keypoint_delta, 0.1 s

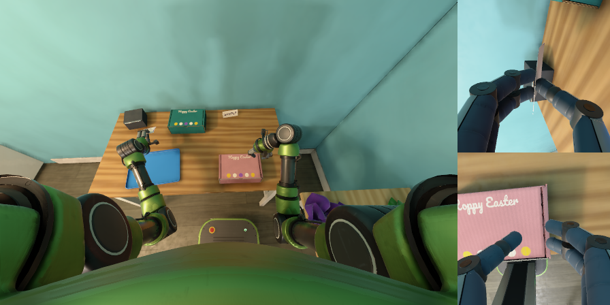R 152 681 362, 0 99 13, 100 0 3, 27, tips 0 -23 145, 12 22 147, -12 22 147. L -470 708 518, -22 32 92, 7 95 -31, 0, tips 0 9 145, 12 -6 146, -12 -5 146. Base. Head 0 61. Camera 848, 0 87 49, 100 0 0

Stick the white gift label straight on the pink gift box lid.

R500500500505500500496500499t500500500i500500500m500499500 L562496467506502500506502500t500497499i500502499m500502499 B500500500 E499500
